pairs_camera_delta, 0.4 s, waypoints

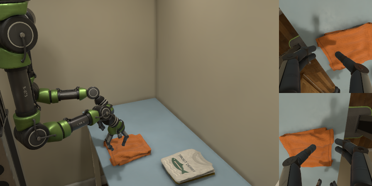R -119 282 1317, 1 89 45, -91 20 -36, 49, tips 0 -34 146, 12 33 147, -12 33 147. L -189 211 1490, 6 94 33, 98 0 -18, 50, tips 0 34 145, 12 -32 146, -12 -33 146. Base. Camera 1693, -3 -92 -39

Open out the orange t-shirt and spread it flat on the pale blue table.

R: position x=-12 y=+2 z=-5 rotation rx=+0.0 ry=-0.2 rz=+0.0 grip=+1 thumb thumb_x=+0 thumb_y=+0 thumb_z=+0 index index_x=+0 index_y=-1 index_z=+0 middle middle_x=+0 middle_y=-1 middle_z=+0 | L: position x=-12 y=+2 z=-3 rotation rx=+0.2 ry=-0.1 rz=+0.2 grip=+1 thumb thumb_x=+0 thumb_y=-1 thumb_z=+0 index index_x=+0 index_y=+0 index_z=+0 middle middle_x=+0 middle_y=+1 middle_z=+0 | base forward=+0 left=-1 turn_left=+0.0
